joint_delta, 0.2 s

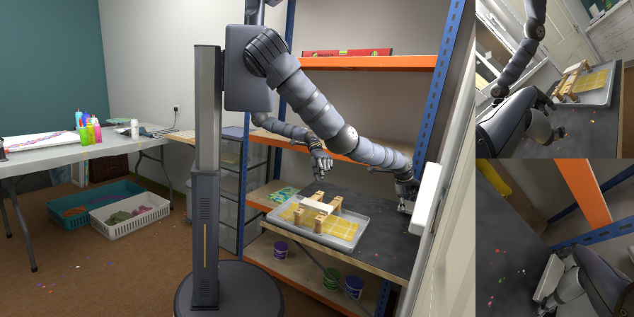R joints 43 9 -46 42 45 -34 -38, 681 -108 29, 22 -17 -96, 65 76 2, 96, tips 15 -12 123, 24 104 125, 7 102 125, -10 41 60, -21 40 54. L joints 13 34 -48 98 92 -46 -73, 367 14 90, 1 -44 -90, -4 90 -44, 21, tips 15 -22 124, 15 -72 125, 7 -43 74, -10 -40 66, -21 -39 60. Torso joints 831. Base. Camera -49 -1012 482, 6 95 -29, 100 -5 4

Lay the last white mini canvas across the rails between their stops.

R442538502674356421684490t500518504i500493503m500491500r500501497l500501498 L500501500501500500500499t500500500i500500500m500500500r500500500l500500500 B500500500
